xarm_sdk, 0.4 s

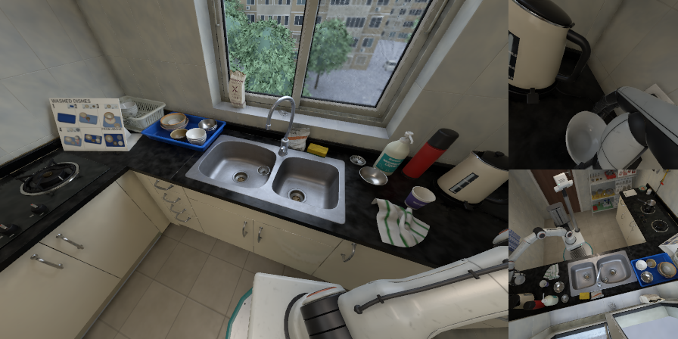R 374 -738 909, 0 0 -100, 46 -89 0, 109, tips 21 2 177, 33 133 179, 8 132 178, -14 57 87, -30 57 78. Base. Camera 21 164 1480, 70 9 -71, 13 -99 0
arm.set_servo_cartesian([374.0, -738.5, 909.2, -179.9, 0.0, 27.3])
arm.set_gripper_position(680)
arm.move_thumb(21.4, 1.9, 177.3)
arm.move_index(33.5, 132.7, 178.8)
arm.move_middle(8.4, 131.6, 178.1)
arm.move_ring(-14.2, 57.4, 86.8)
arm.move_little(-29.8, 57.3, 78.1)
base.move(0.0, 0.0, 0.0)

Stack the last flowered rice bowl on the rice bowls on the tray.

arm.set_servo_cartesian([378.5, -715.3, 1001.3, -180.0, 0.0, 29.6])
arm.set_gripper_position(589)
arm.move_thumb(21.4, 15.0, 178.0)
arm.move_index(32.8, 127.2, 179.5)
arm.move_middle(8.6, 124.3, 177.9)
arm.move_ring(-13.8, 59.1, 80.5)
arm.move_little(-30.3, 58.9, 73.2)
base.move(-0.2, -0.2, 0.0)
